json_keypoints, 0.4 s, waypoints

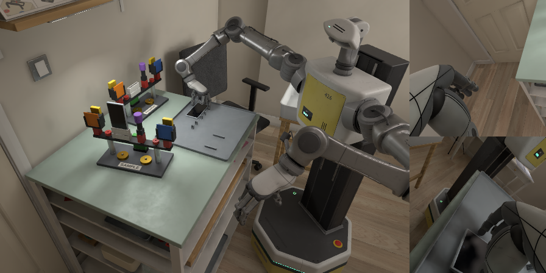R 424 -536 19, 6 7 -100, -63 78 2, 54, tips 11 3 134, 16 99 136, 7 47 80, -11 44 71. L 604 339 233, 0 0 -100, -100 0 0, 104, tips 9 10 133, 25 -112 135, 6 -113 135, -11 -113 131. Base. Camera 936 763 872, -30 -73 -61, -93 38 0
{"right": {"points": [416.5, -544.8, 138.4, 447.3, -564.6, 18.3, 401.0, -507.5, 19.6], "thumb": [10.8, 3.1, 133.7], "index": [16.2, 98.5, 135.6], "middle": [6.9, 47.2, 80.4], "ring": [-10.7, 43.5, 71.5]}, "left": {"points": [603.8, 338.9, 352.7, 541.7, 339.0, 232.9, 665.4, 339.0, 232.6], "thumb": [8.8, 9.9, 133.1], "index": [24.9, -112.4, 134.9], "middle": [6.5, -112.6, 135.3], "ring": [-11.3, -113.2, 131.3]}, "base": [0.0, 0.0, 0.000]}

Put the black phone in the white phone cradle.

{"right": {"points": [417.2, -545.6, 136.5, 441.2, -557.3, 16.3, 406.4, -514.5, 17.8], "thumb": [11.9, 9.3, 133.7], "index": [16.1, 90.1, 135.6], "middle": [6.9, 47.2, 80.5], "ring": [-10.7, 43.6, 71.5]}, "left": {"points": [604.0, 338.6, 352.9, 541.8, 338.9, 233.0, 665.5, 338.9, 232.7]}, "base": [-0.1, 0.0, 0.000]}
